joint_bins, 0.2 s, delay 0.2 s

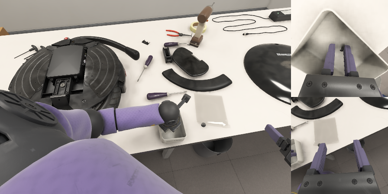R joints 1 37 -5 124 -140 53 0, 393 -167 215, 77 36 -53, 42 -91 0, 50. L joints 20 24 -48 91 -159 73 31, 333 89 19, 25 -6 -97, -24 -97 0, 16. Torso joints 420. Camera 91 40 570, 45 32 -84, 58 -82 0

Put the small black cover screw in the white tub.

128 128 128 128 128 128 128 187 131 133 131 147 133 145 131 61 128
